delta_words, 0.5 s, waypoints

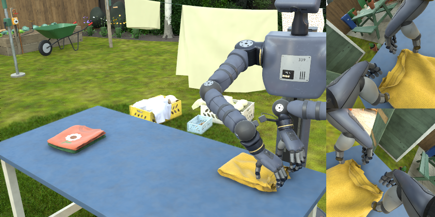R 358 732 1160, -4 99 16, 92 9 -38, 57, tips 15 11 125, 21 83 126, 4 83 126, -12 83 122, -27 85 109. L 448 733 1258, -13 99 6, -37 -11 92, 57, tips 15 -11 124, 21 -83 125, 4 -83 125, -13 -84 122, -28 -85 109. Base. Camera 785, -2 35 94, 100 4 0

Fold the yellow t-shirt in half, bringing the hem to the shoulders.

R right 1 down 18 away 1 tipaway 2 cw 2 close 1t500501500i500500500m500500500r500500500l500500500 L left 2 down 17 near 2 tipleft 1 open 1t500500500i500500500m500499500r500500500l500500500
